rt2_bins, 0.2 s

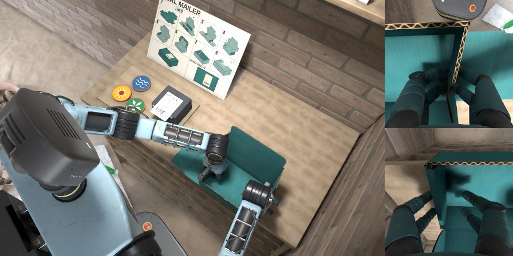R 492 -196 858, 31 2 -95, -24 97 -6, 48, tips 19 -33 131, 19 31 131, -19 31 131, -19 -31 131. L 443 -7 815, 1 0 -100, -20 98 0, 0, tips 18 9 128, 19 -4 128, -19 -6 128, -19 7 128. Base. Camera 117 -311 1989, 28 38 -88, 79 -61 -1

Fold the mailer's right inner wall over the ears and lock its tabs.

0 130 130 115 128 120 129 136 128 128 128 128 128 128 128 128 128 128 128 128 128 128 128 128 128 128 255 128 128 128 128 128 128 128 128 128 128 128 128 128 128 128
